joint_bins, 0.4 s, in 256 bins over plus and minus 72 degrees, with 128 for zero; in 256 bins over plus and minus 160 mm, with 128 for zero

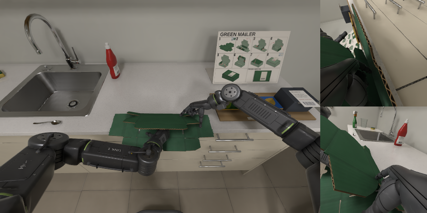R joints 52 48 -60 91 105 -63 -16, 490 -138 962, -39 31 -87, 61 79 1, 61, tips 13 -11 103, 13 89 104, 6 37 62, -9 34 55, -18 33 51. L joints 54 28 -101 118 -21 -77 24, 465 11 917, 80 34 -49, -41 91 -4, 61, tips 8 11 101, 13 -88 104, 5 -37 62, -9 -33 55, -18 -32 51. Torso joints 780. Base. Head 0 48. Camera 129 0 1450, 67 0 -74, 0 -100 0

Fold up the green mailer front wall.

126 132 128 134 126 132 134 147 128 128 128 128 128 128 128 128 128 128 128 128 128 128 128 128 128 128 128 128 128 128 146 128 128 128 128 128 128 128 128 128 128 128 128 128 128 128 128 128 128 128 128 128
